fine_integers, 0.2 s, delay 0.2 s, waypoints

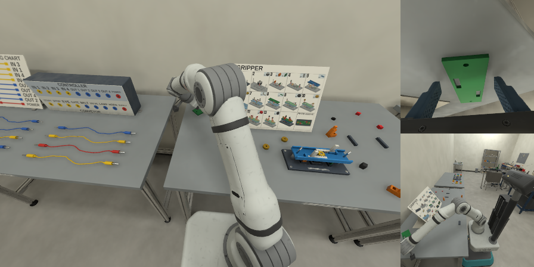R 678 208 26, 43 -47 -77, 74 68 0, 78. Base. Camera 3 157 524, 68 6 -73, 8 -100 0
67780,20762,2601,10024,22780,-3540,7801,0,0,0

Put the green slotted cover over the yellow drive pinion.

69420,18722,3626,11106,25268,-2299,7800,-3,-3,5
